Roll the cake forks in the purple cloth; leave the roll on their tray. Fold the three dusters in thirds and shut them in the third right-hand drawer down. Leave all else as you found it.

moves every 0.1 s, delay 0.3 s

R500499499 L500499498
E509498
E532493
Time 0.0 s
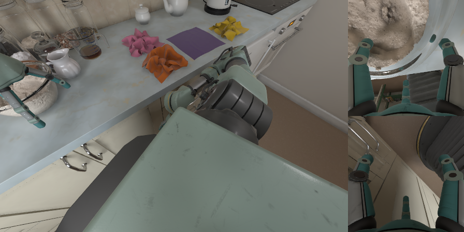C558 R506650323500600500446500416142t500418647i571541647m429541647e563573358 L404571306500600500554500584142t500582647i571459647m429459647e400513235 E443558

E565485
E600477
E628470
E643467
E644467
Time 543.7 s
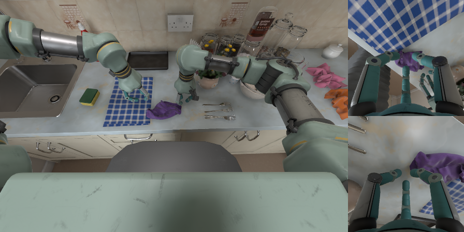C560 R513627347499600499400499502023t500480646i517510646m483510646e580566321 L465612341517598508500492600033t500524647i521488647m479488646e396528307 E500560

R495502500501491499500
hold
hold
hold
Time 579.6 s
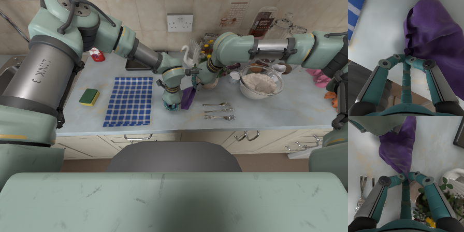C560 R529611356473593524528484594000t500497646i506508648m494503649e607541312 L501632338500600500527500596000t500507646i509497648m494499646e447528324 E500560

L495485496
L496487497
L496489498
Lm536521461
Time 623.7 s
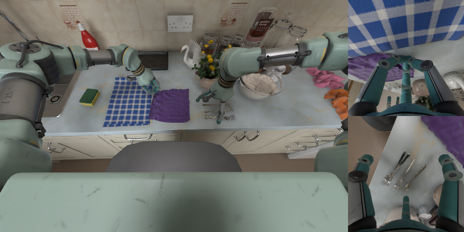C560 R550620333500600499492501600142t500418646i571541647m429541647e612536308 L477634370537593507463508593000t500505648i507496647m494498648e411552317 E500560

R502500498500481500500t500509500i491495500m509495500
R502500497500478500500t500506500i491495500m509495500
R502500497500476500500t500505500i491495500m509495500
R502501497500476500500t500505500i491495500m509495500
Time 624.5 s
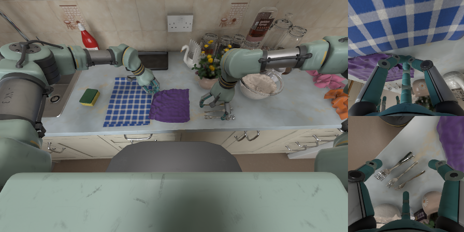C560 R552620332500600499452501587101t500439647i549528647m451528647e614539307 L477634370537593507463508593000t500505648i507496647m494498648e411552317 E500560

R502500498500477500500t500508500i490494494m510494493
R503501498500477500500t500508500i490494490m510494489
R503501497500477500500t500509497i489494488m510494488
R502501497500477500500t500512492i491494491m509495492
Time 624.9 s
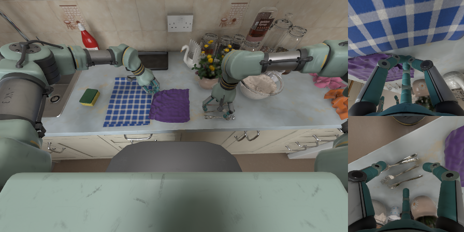C560 R553621332500600500432500573079t500447647i539523646m462522646e615541306 L477634370537593507463508593000t500505648i507496647m494498648e411552317 E500560

R502500497500477500500t500512489i491495495m509495496
R502500497500477500500t500512489i496498499m502499499
R502500497500477500500t500510493i496498500m504498500
R502500497500476500500t500508497
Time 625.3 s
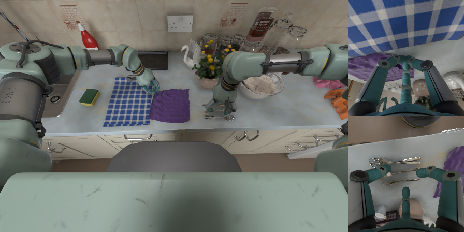C560 R554622331500600500412500548047t500463639i525514633m475514633e616543305 L477634370537593507463508593000t500505648i507496647m494498648e411552317 E500560

R502500498500476500500t500506499m503498500
R502501498500477500500t500501501i499499499m501499499
R502501497500477500500t500498500i492495495m508495495
R503501497500477500500t500502500i499500500m501500500
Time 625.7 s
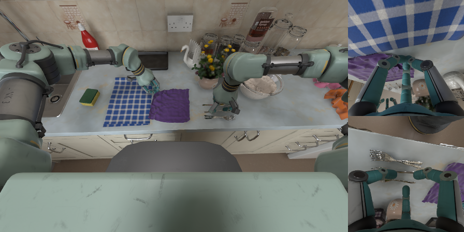C560 R554622331500600500403500525035t500473633i521512633m479513633e617545304 L477634370537593507463508593000t500505648i507496647m494498648e411552317 E500560

R503502497500477500500i501501501m499501501
R503502497500477500500
R502503497500477500500
R502502497500477500500
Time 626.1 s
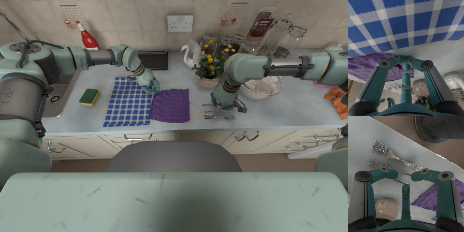C560 R555623330500600500400500497028t500474633i518510631m482510631e618546303 L477634370537593507463508593000t500505648i507496647m494498648e411552317 E500560

R502503497500477500500
R502503497500477500500
R502503497500477500500
R503503497500477500500
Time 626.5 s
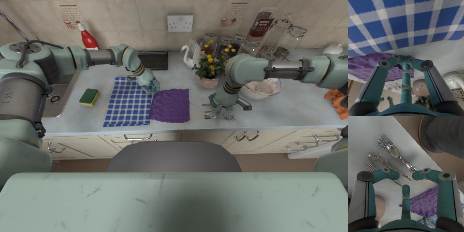C560 R556624329500600499405500470031t500476633i520512632m480512632e619549302 L477634370537593507463508593000t500505648i507496647m494498648e411552317 E500560

R503502497500477500500
R503502497501476500500
R502502497501476500500
R502503496500477500500
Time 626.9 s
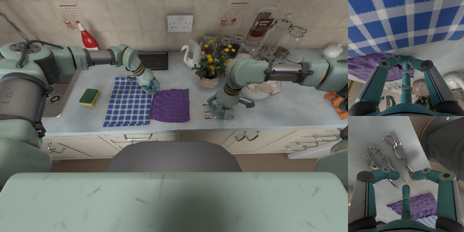C560 R557626329500600499417500444031t500476633i520512632m480512632e620551301 L477634370537593507463508593000t500505648i507496647m494498648e411552317 E500560

R502503496500477500500
R502503497500477500500
R502503497500477500500
R502503497500477500500
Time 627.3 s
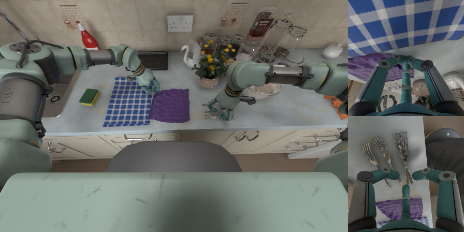C560 R558627328500600500436500423031t500476633i520512632m480512632e621553300 L477634370537593507463508593000t500505648i507496647m494498648e411552317 E500560

R503503497500477500500
R503502497500477500500
R502503497500477500500
R502504497500478500500
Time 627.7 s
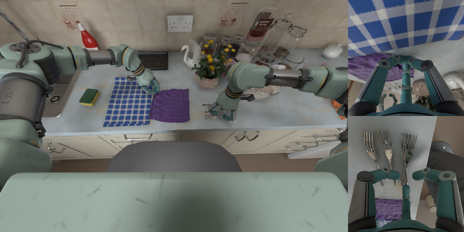C560 R559628327500600500460500409031t500476633i520512632m480512632e622555299 L477634370537593507463508593000t500505648i507496647m494498648e411552317 E500560

R501506497500479500500
R501511497500486500500
R500514498
R500512499
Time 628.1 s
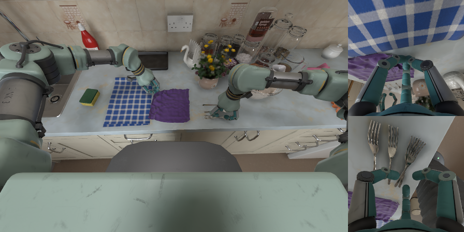C560 R560630327500600500486500401031t500476633i520512632m480512632e623557298 L477634370537593507463508593000t500505648i507496647m494498648e411552317 E500560

hold
hold
hold
hold
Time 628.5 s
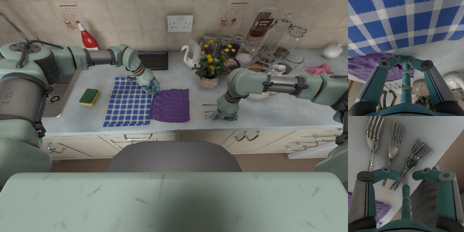C560 R561635327500600499495499400031t500476633i520512632m480512632e622560298 L477634370537593507463508593000t500505648i507496647m494498648e411552317 E500560

hold
R499501498
R497504498
R496507498
R496508499
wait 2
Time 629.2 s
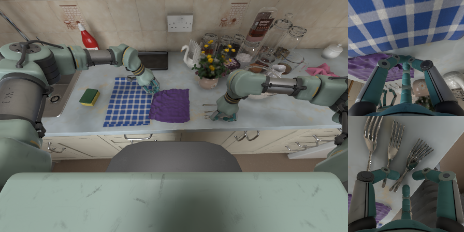C560 R560636327500600500495500400031t500476633i520512632m480512632e622561298 L477634370537593507463508593000t500505648i507496647m494498648e411552317 E500560

hold
hold
R500500499
R500502499
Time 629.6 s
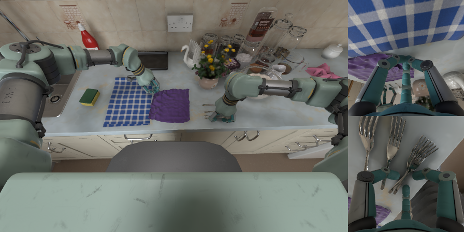C560 R559638326500600499495499400031t500476633i520512632m480512632e621562298 L477634370537593507463508593000t500505648i507496647m494498648e411552317 E500560

R500505499
R499506499
R499506499
R500498499
R500498498
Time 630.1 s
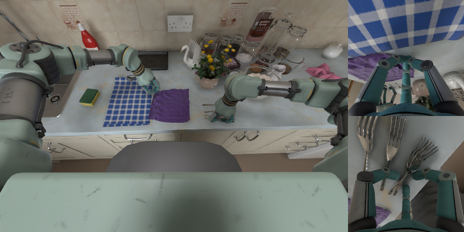C560 R560639327500600500495500400031t500477633i520512632m480512632e621563298 L477634370537593507463508593000t500505648i507496647m494498648e411552317 E500560

hold
hold
hold
hold
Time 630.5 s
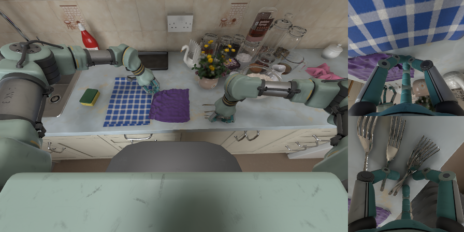C560 R560639327500600500495500400031t500477633i520512632m480512632e621563298 L477634370537593507463508593000t500505648i507496647m494498648e411552317 E500560

Rt500503500i497498500m503498500
Rt500505500i496497500m504497500
R499499499
Rt500504500i496498500m504498500
Rt500504500i496498500m504498500
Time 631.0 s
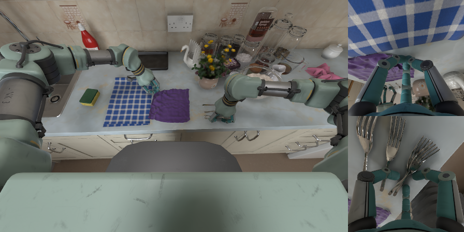C560 R560639327500600500495500400024t500480633i517510633m483510632e621563298 L477634370537593507463508593000t500505648i507496647m494498648e411552317 E500560

Rt500504500i496498500m504498500
Rt500504500i496497500m504498500
Rt500504500i496497500m504498500
Rt500504500i496498500m504497500
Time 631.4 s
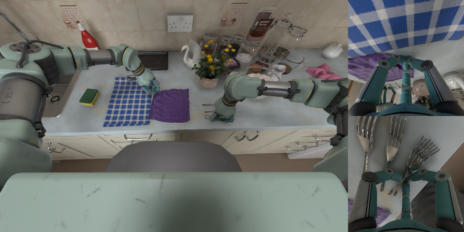C560 R559639327500600499495499400014t500485633i513508633m487508633e621563298 L477634370537593507463508593000t500505648i507496647m494498648e411552317 E500560

Rt500499500i495497500m504497500
Ri495497500m504497500
R500500499t500499499i500500499m505497499
R500501499m505497499
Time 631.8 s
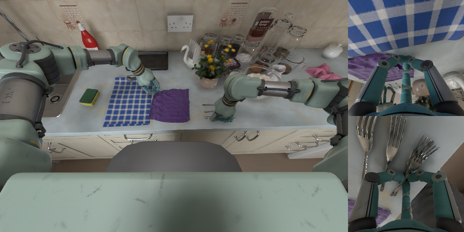C560 R559639327500600499495499400008t500487633i510506633m490506633e621563298 L477634370537593507463508593000t500505648i507496647m494498648e411552317 E500560

Rt500503498i497498497m502499498
R500501499t500505497i493496496m503497496
Rt500506497i492495495m504496495
hold
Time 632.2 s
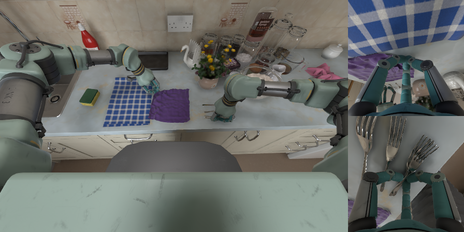C560 R559639327500600500495500400005t500485633i509505632m495504633e621563298 L477634370537593507463508593000t500505648i507496647m494498648e411552317 E500560

hold
hold
Rm504497497
hold
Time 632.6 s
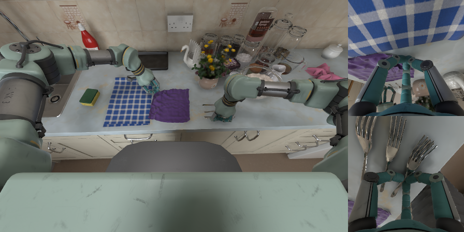C560 R560640327500600500495500400003t500487632i506504631m494504631e621563298 L477634370537593507463508593000t500505648i507496647m494498648e411552317 E500560

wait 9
R500501498
hold
R500500498
hold
hold
hold
R500495499
R500492499
R500489499
R499488499
R499487499
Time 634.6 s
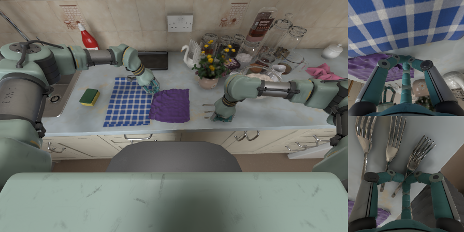C560 R560639327500600499495499400002t500487632i506504631m494504631e621562298 L477634370537593507463508593000t500505648i507496647m494498648e411552317 E500560

R499487498
hold
R500494499
hold
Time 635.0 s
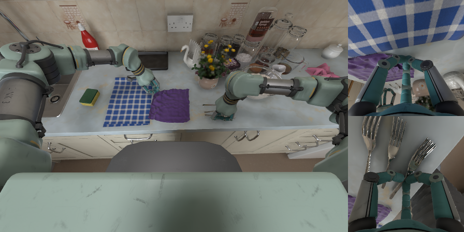C560 R559635326500600499495499400002t500487632i506504631m494504631e622560298 L477634370537593507463508593000t500505648i507496647m494498648e411552317 E500560

hold
hold
R494498501
R488497503
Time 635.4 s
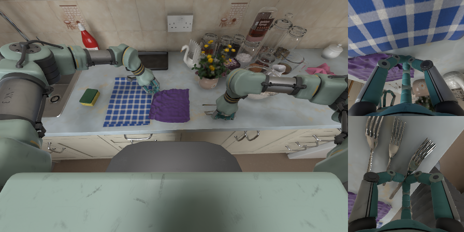C560 R560634327500600499495499400002t500487632i506504631m494504631e622559298 L477634370537593507463508593000t500505648i507496647m494498648e411552317 E500560

R479496506
R473495507
R469494509
R469494509
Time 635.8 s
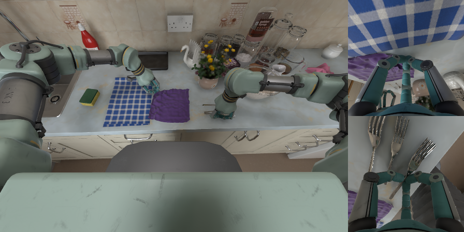C560 R556633328500600499495499400002t500487632i506504631m494504631e619559301 L477634370537593507463508593000t500505648i507496647m494498648e411552317 E500560

R469493510
R469494510
R470495512501499500500
R472497514
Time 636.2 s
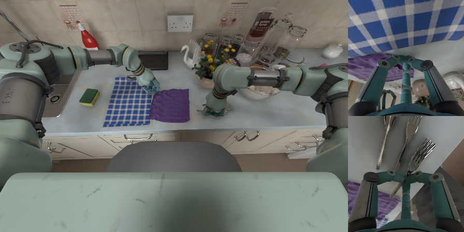C560 R546632331500600499495499400002t500487632i506504631m494504631e611559308 L477634370537593507463508593000t500505648i507496647m494498648e411552317 E500560

R473499516
R473499518500499500500
R473500518
R473499518501498501500
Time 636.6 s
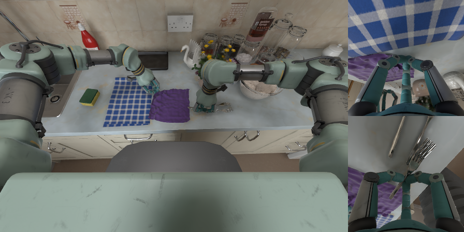C560 R535631337500600500496500400002t500487632i506504631m494504631e601558314 L477634370537593507463508593000t500505648i507496647m494498648e411552317 E500560

R473499518
R473499518
R474499518500499500500
R474500518
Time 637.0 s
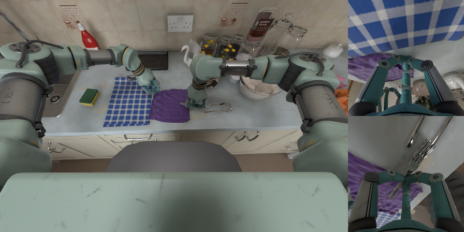C560 R525632344500600500498500400002t500487632i506504631m494504631e592559318 L477634370537593507463508593000t500505648i507496647m494498648e411552317 E500560

R474500518501499500500
R474500518501499500500
R474499517
R474500517501499500500
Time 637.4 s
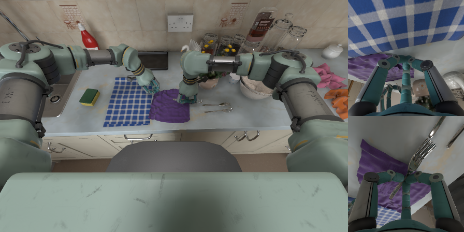C560 R517632350500600500499500400002t500487632i506504631m494504631e581560322 L477634370537593507463508593000t500505648i507496647m494498648e411552317 E500560

R472501513501499500500
R471504508
R471506504
R473509502
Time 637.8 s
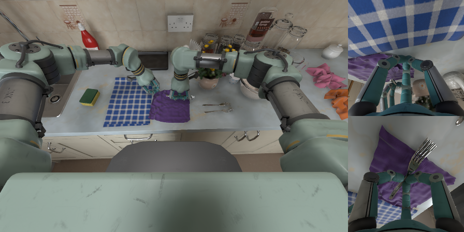C560 R507633356500600500500500400002t500487632i506504631m494504631e570561324 L477634370537593507463508593000t500505648i507496647m494498648e411552317 E500560

R482511501
R491512500
R499508499
R502504499
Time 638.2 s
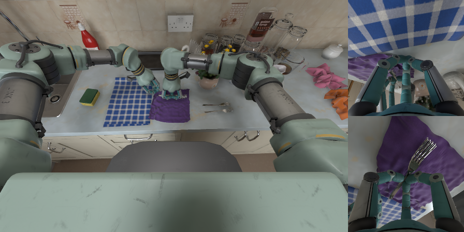C560 R498636357500600500500500400002t500487632i506504631m494504631e560564324 L477634370537593507463508593000t500505648i507496647m494498648e411552317 E500560

hold
hold
hold
hold
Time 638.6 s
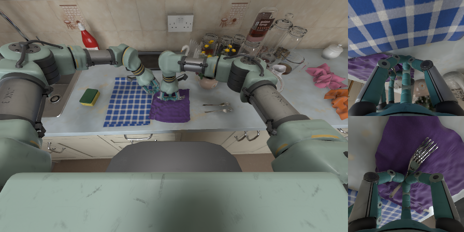C560 R498638358500600501500501400003t500487632i506504631m494504631e559566324 L477634370537593507463508593000t500505648i507496647m494498648e411552317 E500560

hold
R501498498
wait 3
Rt500503498i496497497m503498498
Rt500501499i498499499m501499499
Rt500499500i501500500m499500500
Rt500498500i502501500m498501500
Rt500497500i503502500m497502500
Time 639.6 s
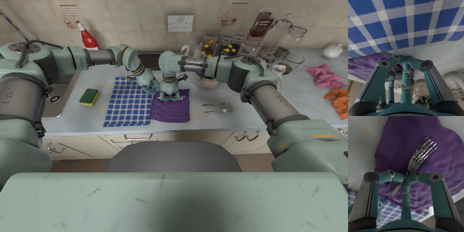C560 R498638357500600501500501400003t500487632i506504631m494504631e559565324 L477634370537593507463508593000t500505648i507496647m494498648e411552317 E500560

Rt500496500i504502500m496502500
Rt500491500i510505501m489506501
Rt500495500
Ri507504501
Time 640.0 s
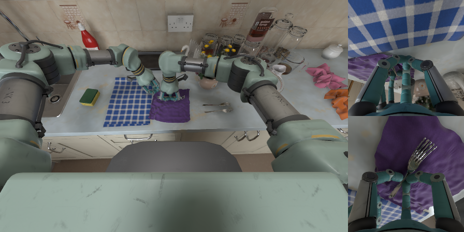C560 R498638357500600501500501400009t500483633i509506632m492506631e559565324 L477634370537593507463508593000t500505648i507496647m494498648e411552317 E500560

Ri504502500
hold
hold
hold
